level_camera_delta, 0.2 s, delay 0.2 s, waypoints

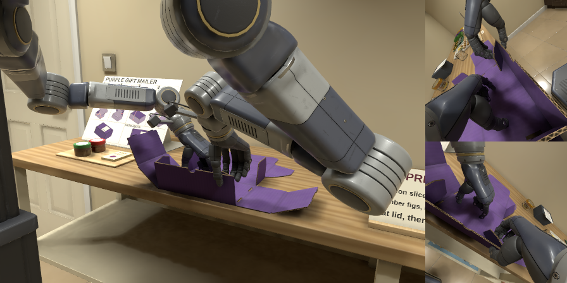R 29 264 719, 0 100 0, 44 0 90, 25, tips 15 32 122, 21 70 125, 4 75 124, -12 72 121, -28 74 109. L -30 312 838, 0 100 1, -90 0 44, 50, tips 15 -3 124, 15 -92 125, 6 -44 73, -10 -41 65, -21 -40 58. Base. Camera 329, 0 23 97, 100 -2 0

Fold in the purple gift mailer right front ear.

R488500500499500501498t500499501i500497499m500497500r500495500l501495500 L495517500501500504502t500501500i501500501m500500500r500500499l500500500 B500500500
